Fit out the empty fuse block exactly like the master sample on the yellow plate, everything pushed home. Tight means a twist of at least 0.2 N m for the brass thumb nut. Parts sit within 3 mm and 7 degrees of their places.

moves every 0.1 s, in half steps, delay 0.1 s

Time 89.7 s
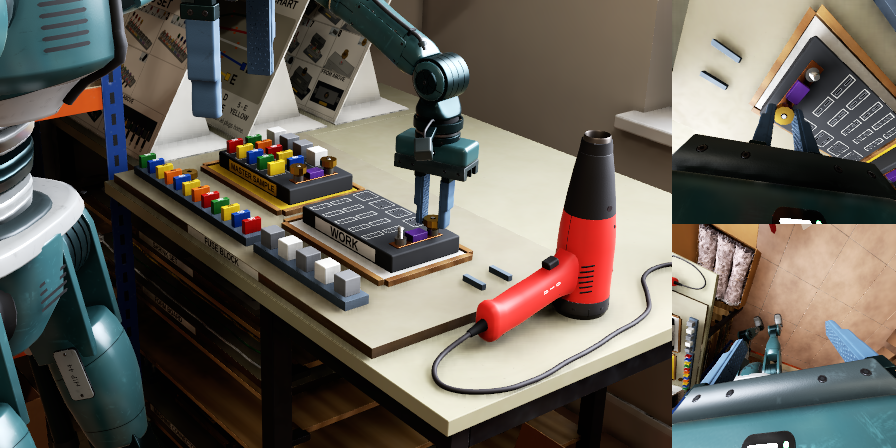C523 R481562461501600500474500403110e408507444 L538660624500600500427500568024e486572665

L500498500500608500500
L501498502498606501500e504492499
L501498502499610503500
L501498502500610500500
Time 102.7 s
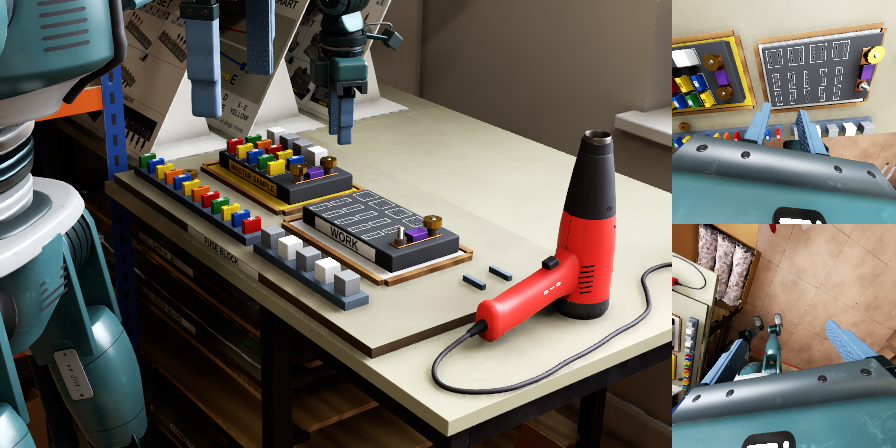C523 R481562461501600500474500403110e408507444 L502636652500600501528500404037e447555688

L414500565498488501500e399466500
L414502565500486500500e405464492
L412502566501486502500e406464485
L415498567500486500500e410464477
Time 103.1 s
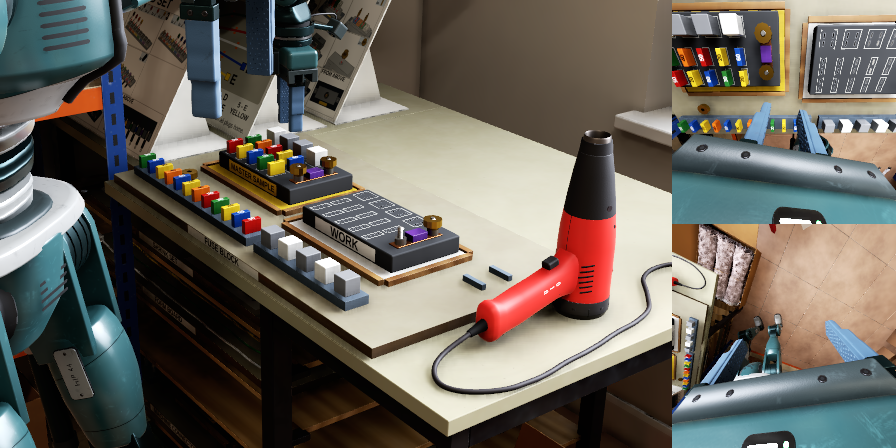C523 R481562461501600500474500403110e408506444 L481637669500600500539500408037e419545688

L413500568500486500500e412468472
L414500565500488500500e421472468
L412502566501486502500e429476467
L415508567501482502500e438482468
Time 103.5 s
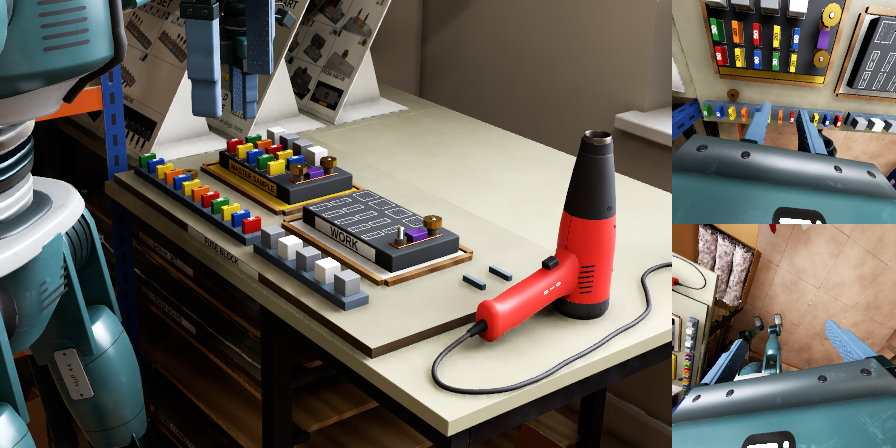C523 R481562461501600500474500403110e408506444 L461637683500600500548500412037e401539681

L418522564500482500500e456490474
L422542560500486500500e489484489
L434562551501492502500e523488508
L452580538e532516522
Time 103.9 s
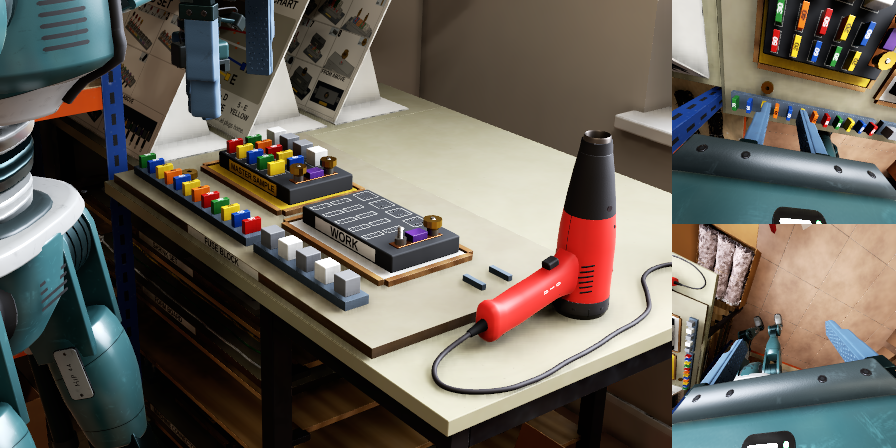C523 R481562461501600500474500403110e408506444 L446643696500600500557500418037e396537678

L471584524
L485572512502500499500
L493556505
L498534501
